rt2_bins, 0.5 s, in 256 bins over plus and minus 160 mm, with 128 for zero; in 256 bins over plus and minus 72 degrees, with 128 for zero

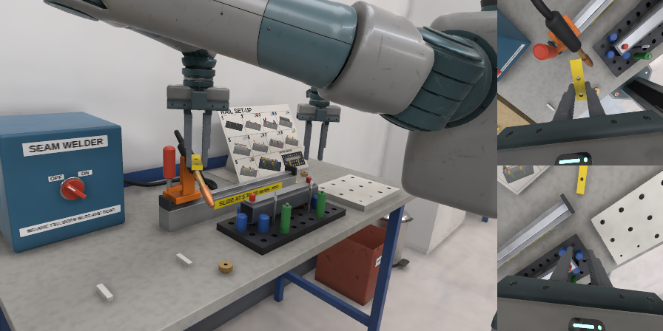R 531 -227 158, 0 0 -100, -67 -74 0, 34. L 519 256 219, 0 0 -100, -56 -83 0, 23. Base. Camera -98 726 444, 67 -69 -28, -71 -71 6

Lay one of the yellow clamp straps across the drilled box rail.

0 128 128 128 128 128 128 186 93 45 110 128 128 157 255 128 128 128
